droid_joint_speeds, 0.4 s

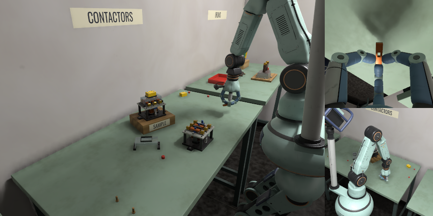R joints 20 14 140 8 18 46, 280 -106 50, 1 0 -100, 29 -96 1, 11, tips 0 -15 132, 12 8 132, -11 6 131. Torso joints 286. Base. Camera -38 963 512, 54 -74 -41, -81 -58 -3

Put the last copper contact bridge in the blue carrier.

[-0.63, -0.07, -0.18, -0.13, 0.25, -0.72, 1.00, 0.000, 0.000, 0.000, 0.000, -0.002, -0.001, 0.000, 0.000, 0.000, 0.000, 0.000, 0.000, 0.000]
